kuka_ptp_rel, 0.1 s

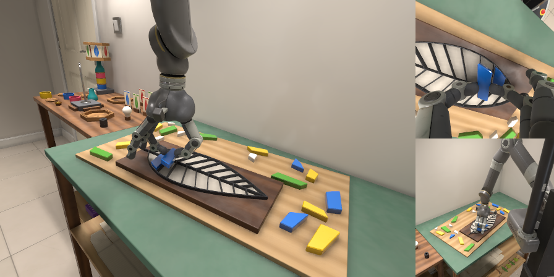R joints -23 50 9 117 -23 17 -107, 436 239 69, -3 3 -100, -87 50 4, 19, tips 0 -23 159, 30 95 176, 0 19 161, -30 94 176. Torso joints 890. Base. Camera 356 -275 339, 31 87 -39, 95 -31 6

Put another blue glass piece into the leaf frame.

PTP_REL {A1 0.03, A2 -0.10, A3 -0.06, A4 0.30, A5 0.00, A6 -0.25, A7 0.09}
GRIP(3.7)
